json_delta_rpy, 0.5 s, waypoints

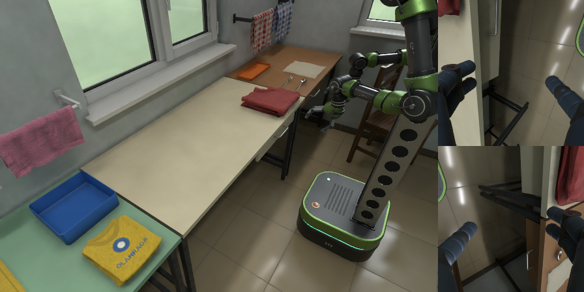R 263 -155 236, 56 0 -83, 83 0 56, 87, tips 0 -53 146, 12 52 147, -12 52 147. L 264 152 233, 56 0 -83, -83 0 -56, 87, tips 0 53 146, 12 -51 147, -12 -51 147. Base. Camera 16 1336 979, 46 -64 -62, -82 -57 -3

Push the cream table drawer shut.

{"done": true}
